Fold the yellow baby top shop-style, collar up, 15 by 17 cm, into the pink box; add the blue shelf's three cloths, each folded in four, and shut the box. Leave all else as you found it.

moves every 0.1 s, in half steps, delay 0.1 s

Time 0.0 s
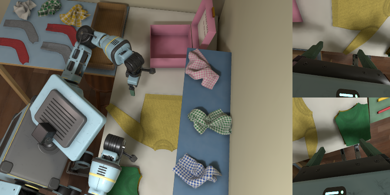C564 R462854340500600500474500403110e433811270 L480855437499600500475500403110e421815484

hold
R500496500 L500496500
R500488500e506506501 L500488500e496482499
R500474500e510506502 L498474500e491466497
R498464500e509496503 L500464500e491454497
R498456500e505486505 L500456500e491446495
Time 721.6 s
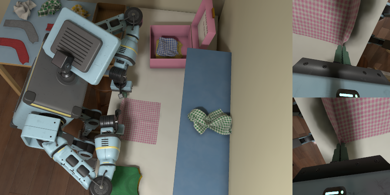C564 R455897383512599505598489486001e444841303 L463896441510599492401511513002e477819517

R512482498 L512484498
R514480498 L514482498
R516478498 L516480498
R518478497 L518480497
R520480497 L520482497
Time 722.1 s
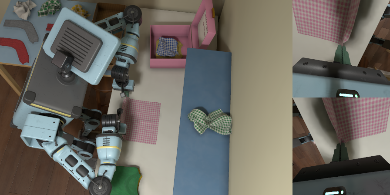C564 R458892382512599505598489486001e445837303 L466892441510599492401511513002e476816518

R520484497 L520484497
R524486496500500502500 L524486496500500502500
R528486498501500504500 L528486498501500504500
R534486497501500506500 L534486497501500506500
R538488494501500506500 L538488494
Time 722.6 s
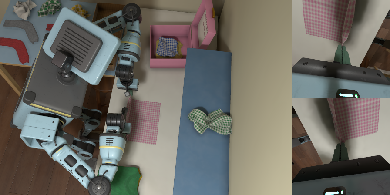C564 R465887382510599506599491486001e445835303 L473888440508599492401509513002e475814519

R542490494501500504500e505488503 L542490494501500504500e501492494
R542492494501498504500e505488503 L542492494501500506500
R542494496501498504500 L542492494
R542496496501500504500 L542496494501500504500
R540500494501500506500 L542502494501500506500
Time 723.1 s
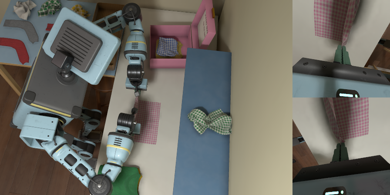C564 R476885380505600506599496487001e447833305 L484885438504600492401505513002e476813517

R540506494501500508500 L540506494501500506500
R540512494501500508500 L540510494501500506500
R540514494501500506500 L540514494501500508500
R540518494501500506500 L540518494501500508500
R538522496501500506500 L538520494501500506500
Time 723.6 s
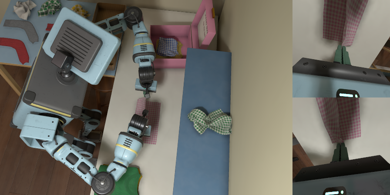C564 R487888378499600507599502487001e450835308 L495888437497600493401498513002e478817513

R534524495501500506500 L536522495501500506500
R532524495501500506500 L532524495501500506500e509514478
R530526495501500506500 L530526495501500504500e507510481
R528528498 L530528495501500504500
R528530498500500502500 L528532498
